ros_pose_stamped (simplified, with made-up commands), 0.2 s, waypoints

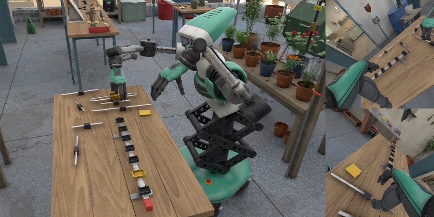R 595 49 95, 0 0 -100, -2 100 0, 49, tips 15 14 124, 24 77 126, 6 80 125, -10 40 66, -21 39 59. L 451 391 263, 0 0 -100, -100 0 0, 96, tips 15 12 123, 21 -106 124, 4 -106 125, -13 -107 122, -28 -104 102. Base. Camera 727 1309 758, -23 -83 -51, -97 25 3
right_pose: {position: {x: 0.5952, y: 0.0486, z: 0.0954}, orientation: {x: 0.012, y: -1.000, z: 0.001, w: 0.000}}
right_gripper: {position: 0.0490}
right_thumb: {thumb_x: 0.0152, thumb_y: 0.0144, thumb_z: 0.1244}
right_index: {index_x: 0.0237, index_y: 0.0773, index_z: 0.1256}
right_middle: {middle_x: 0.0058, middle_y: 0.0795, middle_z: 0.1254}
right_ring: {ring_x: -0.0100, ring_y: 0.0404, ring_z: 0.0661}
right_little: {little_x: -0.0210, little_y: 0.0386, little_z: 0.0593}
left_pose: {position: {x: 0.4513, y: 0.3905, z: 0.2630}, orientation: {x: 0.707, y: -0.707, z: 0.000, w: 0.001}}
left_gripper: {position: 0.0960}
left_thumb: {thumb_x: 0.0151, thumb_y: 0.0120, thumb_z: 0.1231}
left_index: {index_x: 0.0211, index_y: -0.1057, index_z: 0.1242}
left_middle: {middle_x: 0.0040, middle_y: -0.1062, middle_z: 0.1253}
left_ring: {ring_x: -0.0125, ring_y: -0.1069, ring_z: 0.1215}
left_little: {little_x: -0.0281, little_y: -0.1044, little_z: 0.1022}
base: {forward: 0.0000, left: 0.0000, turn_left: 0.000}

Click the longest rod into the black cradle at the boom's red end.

right_pose: {position: {x: 0.5958, y: 0.0489, z: 0.0779}, orientation: {x: 0.016, y: -1.000, z: -0.003, w: -0.002}}
right_gripper: {position: 0.0395}
right_thumb: {thumb_x: 0.0151, thumb_y: 0.0202, thumb_z: 0.1243}
right_index: {index_x: 0.0237, index_y: 0.0732, index_z: 0.1256}
right_middle: {middle_x: 0.0058, middle_y: 0.0749, middle_z: 0.1253}
right_ring: {ring_x: -0.0101, ring_y: 0.0405, ring_z: 0.0658}
right_little: {little_x: -0.0207, little_y: 0.0386, little_z: 0.0593}
left_pose: {position: {x: 0.4513, y: 0.3905, z: 0.2631}, orientation: {x: 0.707, y: -0.707, z: 0.000, w: 0.000}}
